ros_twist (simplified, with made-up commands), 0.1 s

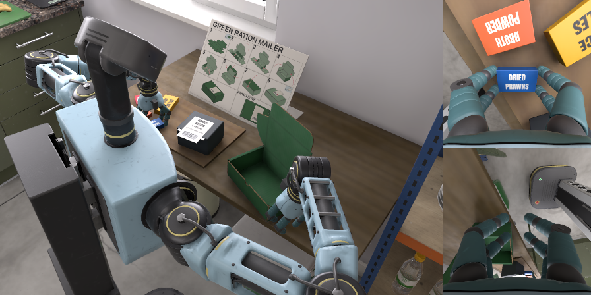R 359 -200 987, 1 21 -98, -100 4 0, 23, tips 19 -20 131, 19 19 131, -19 19 131, -19 -20 131. L 305 441 887, 0 0 -100, 100 -3 0, 60, tips 19 38 131, 19 -38 131, -19 -38 131, -19 38 131. Base. Camera -134 -633 1815, 42 61 -68, 83 -56 1

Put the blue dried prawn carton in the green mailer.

right_twist: {linear: {x: 0.000, y: 0.000, z: 0.000}, angular: {x: 0.00, y: 0.00, z: 0.00}}
right_gripper: {position: 0.023}
right_thumb: {thumb_x: 0.000, thumb_y: 0.000, thumb_z: 0.000}
right_index: {index_x: 0.000, index_y: 0.000, index_z: 0.000}
right_middle: {middle_x: 0.000, middle_y: 0.000, middle_z: 0.000}
right_ring: {ring_x: 0.000, ring_y: 0.000, ring_z: 0.000}
left_twist: {linear: {x: 0.001, y: -0.001, z: 0.071}, angular: {x: 0.00, y: 0.00, z: 0.00}}
left_gripper: {position: 0.045}
left_thumb: {thumb_x: 0.000, thumb_y: 0.000, thumb_z: 0.000}
left_index: {index_x: 0.000, index_y: 0.000, index_z: 0.000}
left_middle: {middle_x: 0.000, middle_y: 0.000, middle_z: 0.000}
left_ring: {ring_x: 0.000, ring_y: 0.000, ring_z: 0.000}
cmd_vel: {linear: {x: 0.000, y: 0.000}, angular: {z: 0.00}}
